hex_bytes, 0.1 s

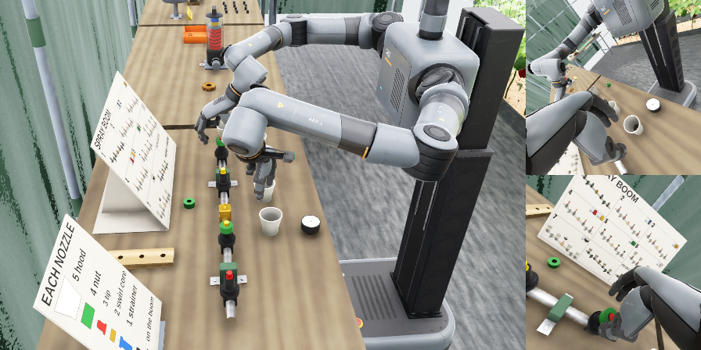R -121 753 1259, 1 100 0, -100 1 -2, 48, tips 16 12 124, 26 77 125, 6 77 124, -13 40 66. L 14 672 916, -1 100 -1, -23 -1 -97, 40, tips 17 -19 123, 26 -75 125, 6 -75 124, -13 -40 66. Base. Camera 1716, 1 57 82, 100 -2 0

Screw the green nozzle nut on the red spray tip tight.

8198568027FA7FC7E28AB801813801800800800800800800800800800800800800800800800967800800800800800800800800800800800800800800800
